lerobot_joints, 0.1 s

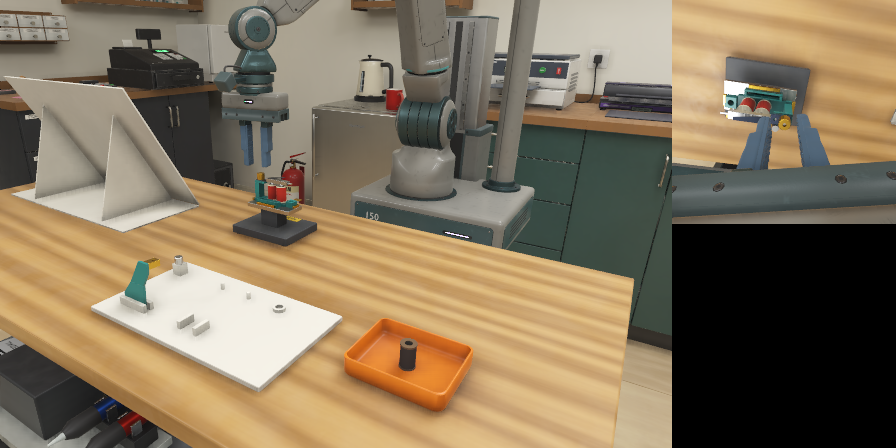R joints -4 12 -34 118 8 52 132, 422 -180 142, 1 0 -100, 24 -97 0, 25. Torso joints 453. Base. Camera 1090 413 353, -79 -50 -36, -54 84 1
{"j1.pos": -3.7, "j2.pos": 11.9, "j3.pos": -33.7, "j4.pos": 117.8, "j5.pos": 8.5, "j6.pos": 52.2, "j7.pos": 131.6, "grip.pos": 22, "t1.pos": 453.0, "forward.pos": 0.0, "left.pos": 0.0, "turn_left.pos": 0.0}

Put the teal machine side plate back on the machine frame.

{"j1.pos": -1.4, "j2.pos": 14.2, "j3.pos": -29.2, "j4.pos": 112.5, "j5.pos": 8.4, "j6.pos": 55.3, "j7.pos": 111.6, "grip.pos": 22, "t1.pos": 453.0, "forward.pos": 0.0, "left.pos": -0.1, "turn_left.pos": 0.0}
